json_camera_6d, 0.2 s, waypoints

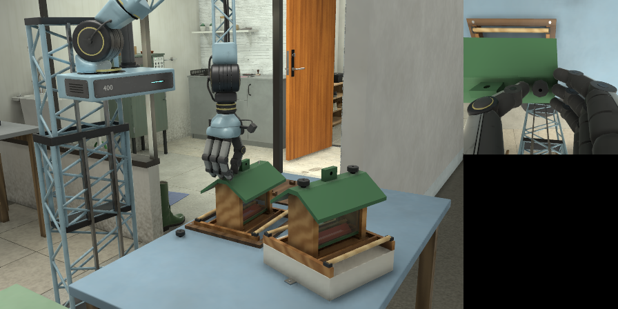R -12 45 1448, 2 97 25, -60 21 -77, 39, tips 0 -32 176, 30 29 178, 0 30 178, -30 29 178. Base. Camera 609, -3 -97 -25
{"arm": {"position": [-0.012, 0.045, 1.448], "rotation": [0.797, 0.130, -0.590, -0.603, 0.211, -0.769], "gripper": 0.039, "thumb": [0.000, -0.032, 0.176], "index": [0.030, 0.029, 0.178], "middle": [0.000, 0.030, 0.178], "ring": [-0.030, 0.029, 0.178]}, "base": [0.000, 0.000, 0.000]}

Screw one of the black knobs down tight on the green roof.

{"arm": {"position": [-0.012, 0.045, 1.447], "rotation": [0.986, 0.016, -0.168, -0.167, 0.247, -0.954], "gripper": 0.039, "thumb": [0.000, -0.032, 0.176], "index": [0.030, 0.030, 0.177], "middle": [0.000, 0.029, 0.178], "ring": [-0.030, 0.030, 0.178]}, "base": [0.000, 0.000, 0.000]}
